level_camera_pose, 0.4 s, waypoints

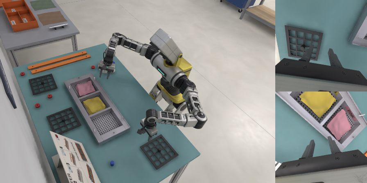R -149 1115 1178, -21 97 -13, -98 -21 2, 45. L 166 1145 700, 0 100 0, -54 0 84, 50. Base. Camera 1267, 7 73 68, 100 -9 0
R463779544479597487402479502045 L542786425500600500446500584050 B500500500

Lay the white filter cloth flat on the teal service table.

R461779560483598493405486528045
